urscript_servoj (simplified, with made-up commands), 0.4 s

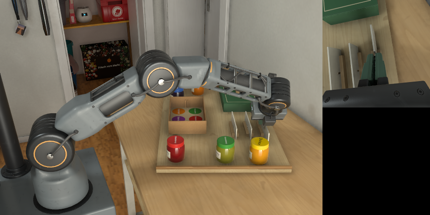R joints 9 55 58 45 64 85, 700 16 54, 26 60 -76, 92 -40 0, 3. Torso joints 398. Camera 77 -798 613, 29 84 -46, 94 -35 -4
servoj([0.1624, 0.9527, 1.0175, 0.7813, 1.1145, 1.4797])
rq_move(247)
set_torso([0.398])

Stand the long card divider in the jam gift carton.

servoj([0.1623, 0.9418, 1.0157, 0.7772, 1.1224, 1.4892])
rq_move(255)
